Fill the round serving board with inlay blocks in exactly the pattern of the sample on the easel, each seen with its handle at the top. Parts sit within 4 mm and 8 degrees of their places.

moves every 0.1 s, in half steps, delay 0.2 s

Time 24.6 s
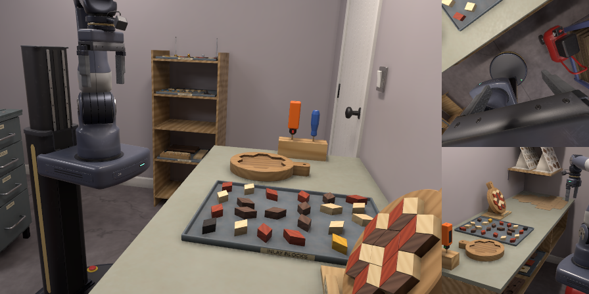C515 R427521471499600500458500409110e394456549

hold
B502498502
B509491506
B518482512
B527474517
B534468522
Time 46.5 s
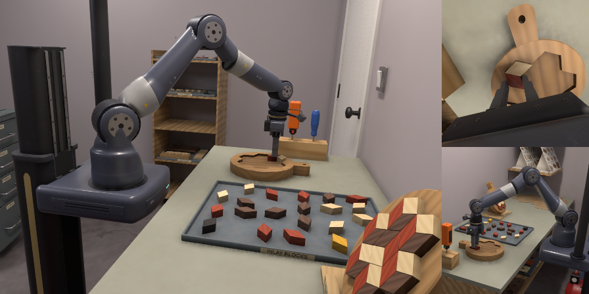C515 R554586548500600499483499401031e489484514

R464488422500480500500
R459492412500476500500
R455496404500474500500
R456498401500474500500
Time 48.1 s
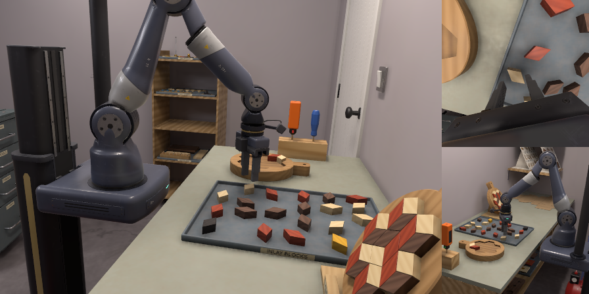C515 R526587487500600501546501411043e470464484

hold
R499498498
hold
hold
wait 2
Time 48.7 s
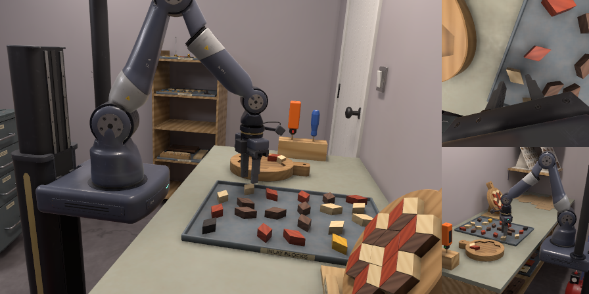C515 R526588487500600500546500411043e470464484

hold
R500500500
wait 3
R499516498
R500530497500498500500
R502530499
R500520500
R497510500
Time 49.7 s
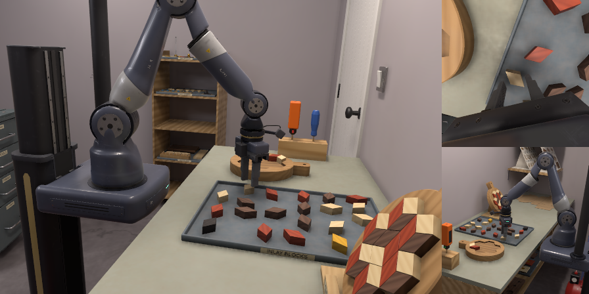C515 R526592487500600500547500412043e474466485

hold
hold
R499498498500500500460
R499498498500500500460
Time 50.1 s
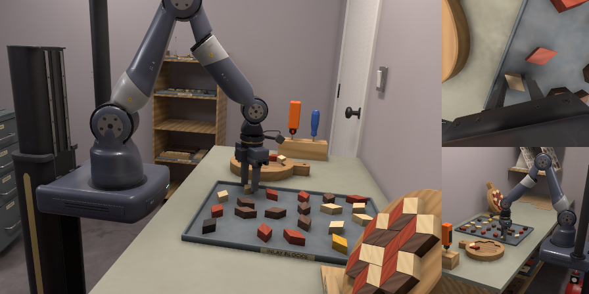C515 R526594487500600500547500412043e475467485

R499498498500500500463
hold
hold
hold
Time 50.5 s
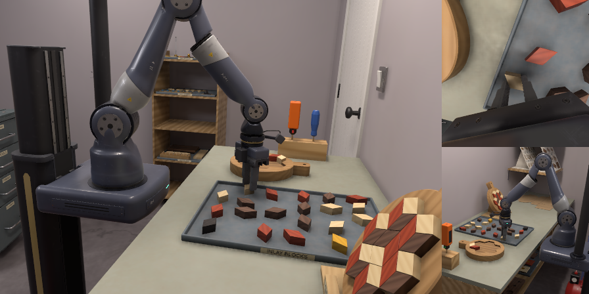C515 R526594487500600500547500412028e475467485

R498486501
R498470501
R501454504500496500500
R504446512500494500500
R512446541500490500500
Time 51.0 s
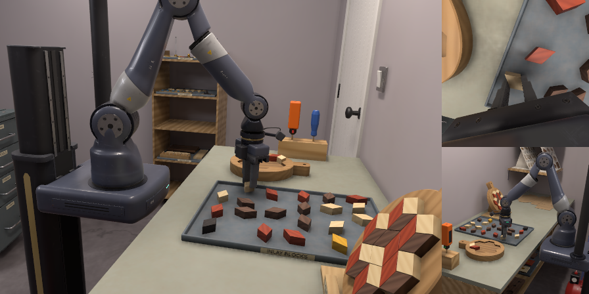C515 R526590487500600500547500412027e471465485

R519456568501488502500
R528470586501486502500
R531484594500486500500
R530494597502486499500
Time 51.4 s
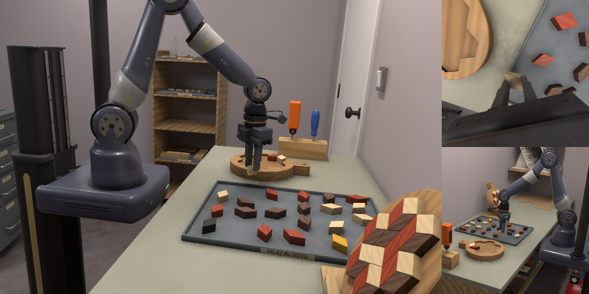C515 R530579498500600500554500416027e468464490

R530498597502486499500
R531498598503486500500
R530498597503488500500
R530500597502488499500
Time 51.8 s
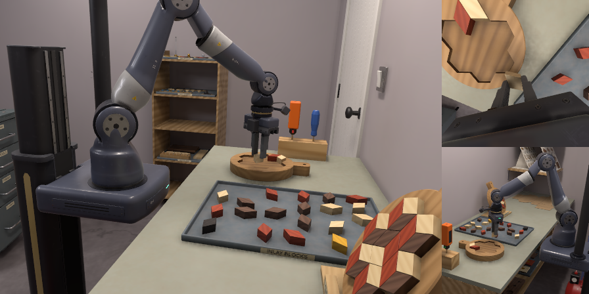C515 R536578517500600499562500422027e472467496

R530502597500486500500
R526502585500486500500
R521504571502486499500
R515504556502488499500
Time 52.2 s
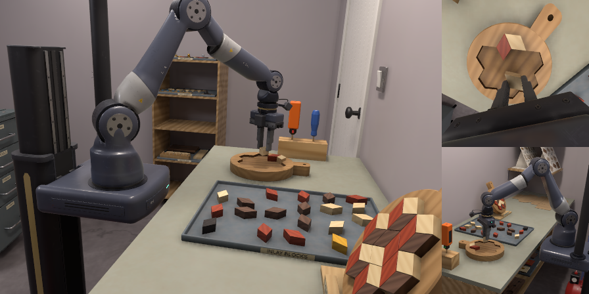C515 R544579541499600499571500429027e481475509

R513506542502490499500
R507506527502494499500
R504504512
R500502503500498500500
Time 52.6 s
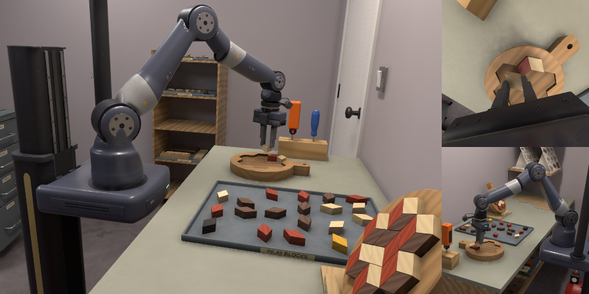C515 R548580552500600500576500435027e484480515

hold
hold
hold
hold
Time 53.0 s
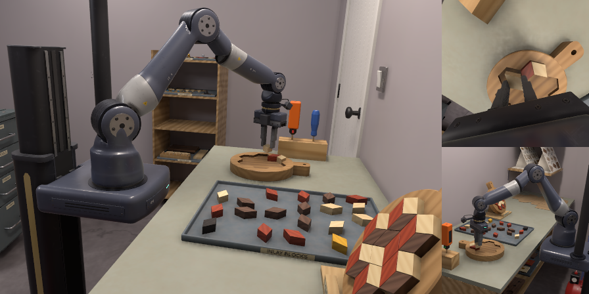C515 R548581553500600500577500436027e484480515

R499498498
hold
R499502498
R500508500
R498514501
R497516500
R498514497
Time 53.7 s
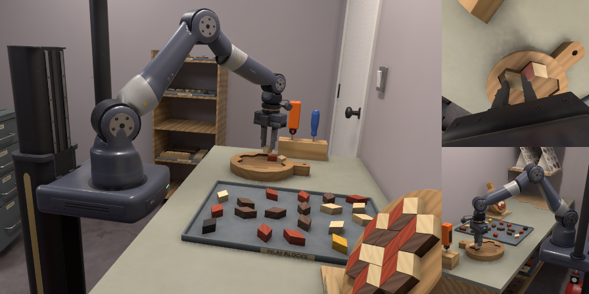C515 R548583554500600500577500436027e485481516

R500510497
R499510498
R499512498500500500510
R499508498502500499504
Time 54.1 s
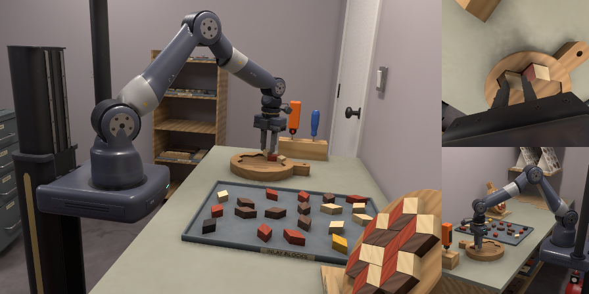C515 R548586553500600500577500436027e486482516

R499502498
hold
hold
hold
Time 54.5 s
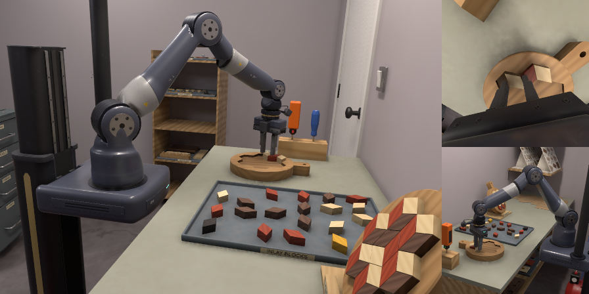C515 R548587553500600500577500436031e486483516

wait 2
R498486497
R497474492500502500512
R490474473500508500500
R484482447500514500500
R479488426500522500500
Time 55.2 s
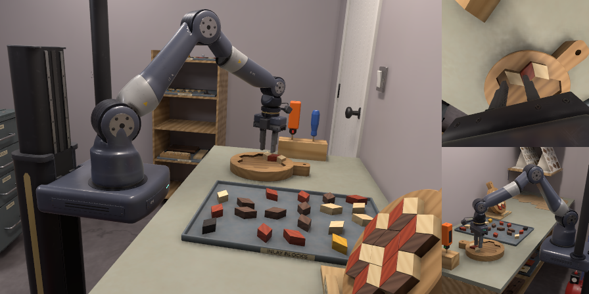C515 R548583551500600500575500434043e484480514

R474492413500528500500
R474494405500528500500
R472496399498528501500
R470498401498528501500
